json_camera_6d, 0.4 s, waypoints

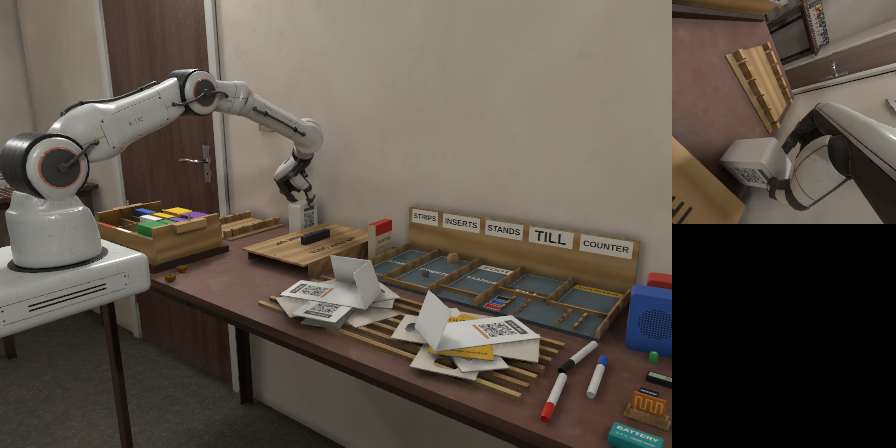R -112 -76 1729, 34 71 62, -80 -13 59, 27, tips 21 32 176, 21 100 178, 9 61 100, -14 57 90, -30 56 81. Base. Camera 470, -2 -97 -25
{"arm": {"position": [-0.112, -0.076, 1.729], "rotation": [-0.498, 0.695, -0.519, -0.799, -0.134, 0.587], "gripper": 0.027, "thumb": [0.021, 0.032, 0.176], "index": [0.021, 0.100, 0.178], "middle": [0.009, 0.061, 0.100], "ring": [-0.014, 0.057, 0.090], "little": [-0.030, 0.056, 0.081]}, "base": [0.000, 0.000, 0.000]}

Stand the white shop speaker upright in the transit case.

{"arm": {"position": [-0.121, -0.136, 1.711], "rotation": [-0.508, 0.687, -0.519, -0.793, -0.139, 0.593], "gripper": 0.013, "thumb": [0.022, 0.045, 0.174], "index": [0.023, 0.088, 0.176], "middle": [0.009, 0.061, 0.093], "ring": [-0.014, 0.058, 0.083], "little": [-0.030, 0.058, 0.075]}, "base": [0.000, 0.000, 0.000]}
